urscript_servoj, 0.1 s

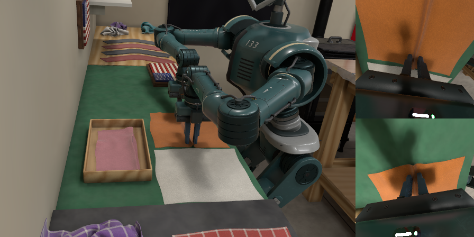R joints 84 27 -92 128 -97 90 11, 296 -52 13, 0 0 -100, -100 0 0, 15. L joints 82 45 -89 135 82 -90 -1, 301 136 13, 0 0 -100, -100 0 0, 15. Torso joints 320. Base. Camera 538 1061 535, -18 -89 -43, -98 16 8
servoj([1.4645, 0.4629, -1.5997, 2.2262, -1.6909, 1.5710, 0.1909]) # right
rq_move(221) # right
servoj([1.4275, 0.7917, -1.5615, 2.3540, 1.4368, -1.5794, -0.0094]) # left
rq_move(220) # left
set_torso([0.320])
set_base([0.000, 0.000, 0.0000])

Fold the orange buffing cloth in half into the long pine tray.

servoj([1.4641, 0.4607, -1.6041, 2.2213, -1.6946, 1.5734, 0.1891]) # right
rq_move(223) # right
servoj([1.4226, 0.7930, -1.5665, 2.3549, 1.4310, -1.5761, -0.0095]) # left
rq_move(222) # left
